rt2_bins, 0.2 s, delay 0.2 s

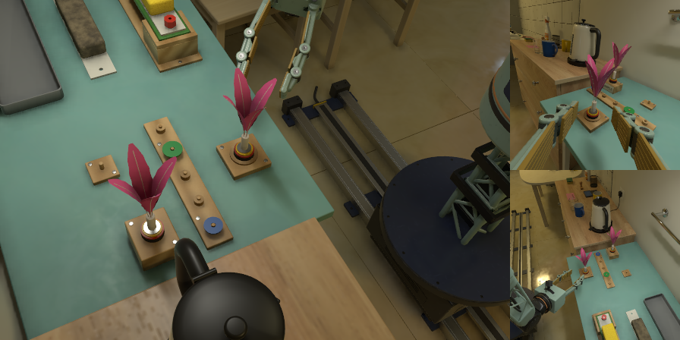R 612 -239 115, 66 64 -39, 70 -72 1, 70. Base. Camera 1016 366 829, -33 -48 -81, -88 46 8

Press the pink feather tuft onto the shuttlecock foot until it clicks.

0 128 128 128 128 128 128 154 128 128 128
